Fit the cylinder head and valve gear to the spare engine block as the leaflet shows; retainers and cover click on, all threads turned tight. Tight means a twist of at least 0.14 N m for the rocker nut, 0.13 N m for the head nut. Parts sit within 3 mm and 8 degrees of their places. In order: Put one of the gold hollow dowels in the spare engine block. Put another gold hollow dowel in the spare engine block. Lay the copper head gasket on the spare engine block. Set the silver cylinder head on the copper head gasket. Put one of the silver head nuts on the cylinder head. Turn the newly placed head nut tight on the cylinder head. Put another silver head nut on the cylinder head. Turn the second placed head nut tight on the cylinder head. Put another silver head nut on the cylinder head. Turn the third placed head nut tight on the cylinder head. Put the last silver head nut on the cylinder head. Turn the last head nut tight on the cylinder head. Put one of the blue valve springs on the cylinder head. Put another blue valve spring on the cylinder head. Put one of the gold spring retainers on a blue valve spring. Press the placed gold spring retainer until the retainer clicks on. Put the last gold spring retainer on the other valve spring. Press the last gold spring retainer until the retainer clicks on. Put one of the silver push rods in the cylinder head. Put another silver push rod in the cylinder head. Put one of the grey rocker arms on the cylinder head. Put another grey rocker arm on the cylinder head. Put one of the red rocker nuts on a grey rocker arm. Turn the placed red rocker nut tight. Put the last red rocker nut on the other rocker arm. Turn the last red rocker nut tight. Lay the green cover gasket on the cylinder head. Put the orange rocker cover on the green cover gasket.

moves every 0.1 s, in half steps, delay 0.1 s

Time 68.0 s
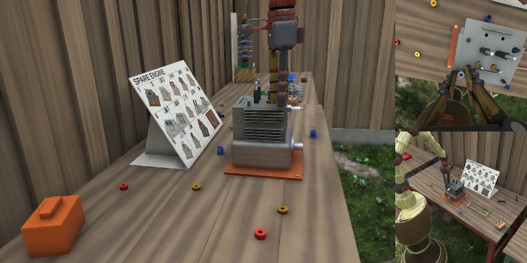C519 R549542435500600500502500600021e612392413

R504496501499394502500
R504496501499390502500
R504498501500390500500
R502498501500390500500
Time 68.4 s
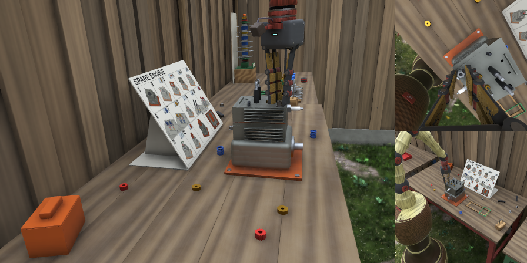C519 R549542435500600500424500565021e612392413

R502498501500390500500
R504496501500390500500
R504496499498390499500
R504496501498390499500
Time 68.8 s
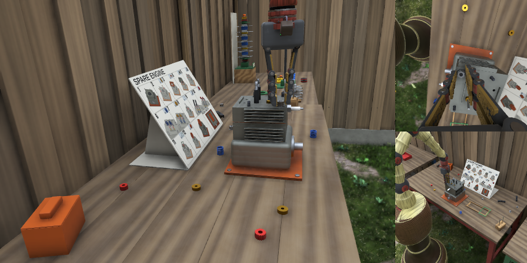C519 R549542435500600500400500499021e612392413

R501498503500390500500
R501498503500390500500
R502496501500390500500
R504496501500390500500
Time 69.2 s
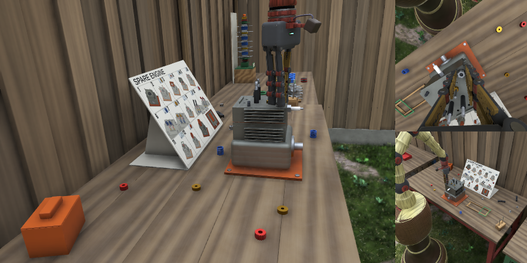C519 R549542435500600500441500420021e612392413

R504496501499390502500
R502498501498390499500
R502498501500390500500
R502498501500390500500
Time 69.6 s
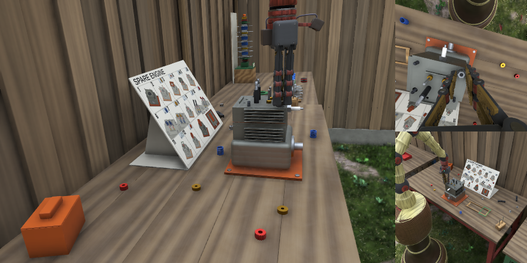C519 R549542435500600500519500402021e612392413

R502496501500390500500
R502496501500390500500
R502496501500390500500
R502496501500390500500
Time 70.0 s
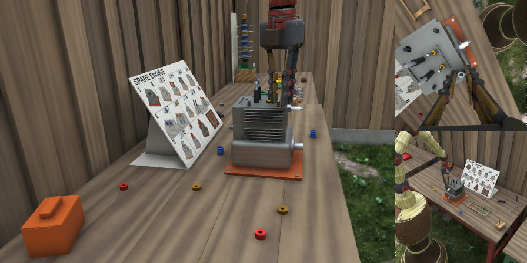C519 R549542435500600500579500438021e612392413

R502496501497390501500
R502498501497390501500
R504498501500390500500
R504496501500390500500
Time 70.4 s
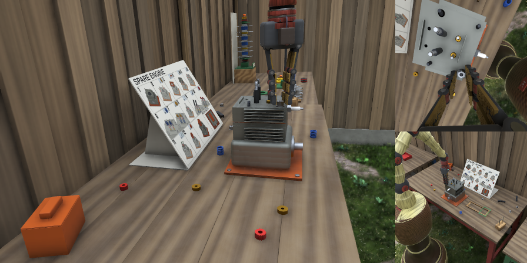C519 R549542435500600500597500526021e612392413

R502496501500390500500
R502496501499398502487
R502498501499436502500
R502498501500476500500
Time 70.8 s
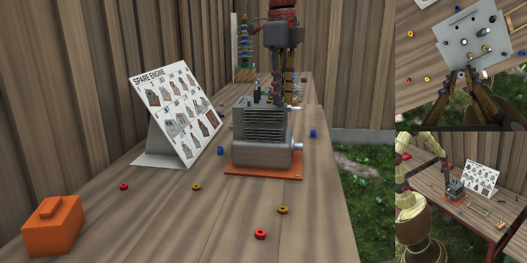C519 R549542435500600500561500579021e612392413

hold
R502496501
hold
hold
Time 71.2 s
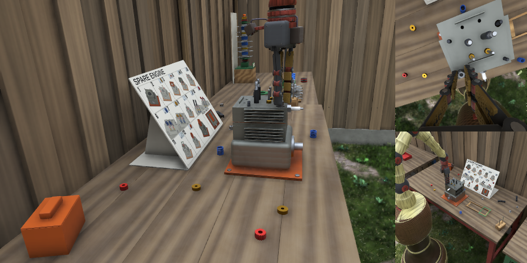C519 R549542435500600500557500582016e612392413

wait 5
R504494501
hold
hold
R504494501500546500500
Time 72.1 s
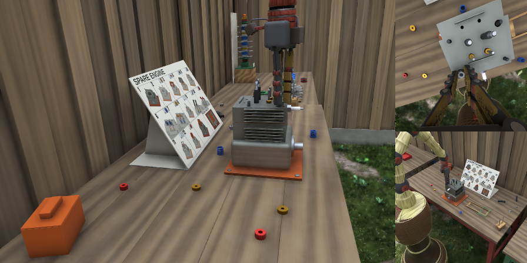C519 R549542435500600500557500582015e612392413

R504494501500592500500
R504494501500608500500
R504494501500610500500
R504494501500610500500
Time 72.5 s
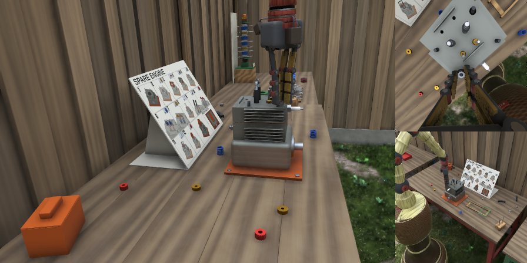C519 R549542435500600500591500541015e612392413

R504494501500610500500
R504494501500610500500
R504494501500610500500
R504494501500610500500
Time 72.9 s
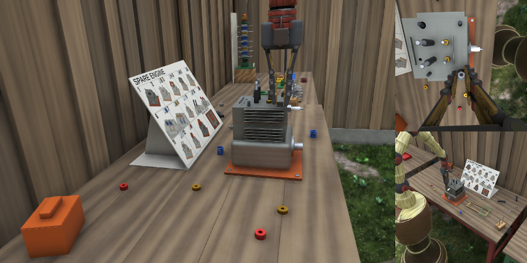C519 R549542435500600500588500452015e612392413

R504494501500610500500
R504494501500610500500
R504494501500610500500
R504494501500610500500
